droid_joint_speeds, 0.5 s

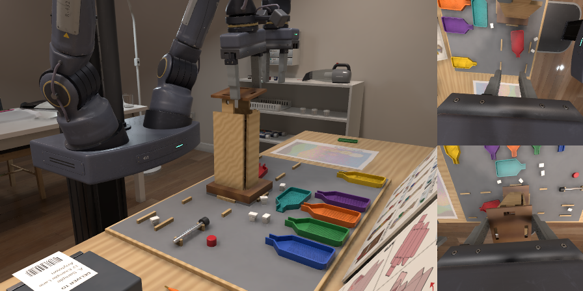R joints -18 30 11 85 -18 72 35, 471 -46 262, 0 13 -99, -2 -99 -13, 83. L joints -23 24 -3 89 -18 75 -65, 457 119 271, 0 0 -100, -100 3 0, 34. Torso joints 536. Base. Camera 853 -721 354, -54 80 -28, 83 56 -1

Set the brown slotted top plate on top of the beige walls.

[-0.02, 0.01, -0.01, 0.01, -0.02, -0.01, 0.03, 0.34, 0.00, 0.00, 0.00, 0.00, 0.00, 0.00, 0.00, 0.69, 0.000, 0.000, 0.000, 0.000]
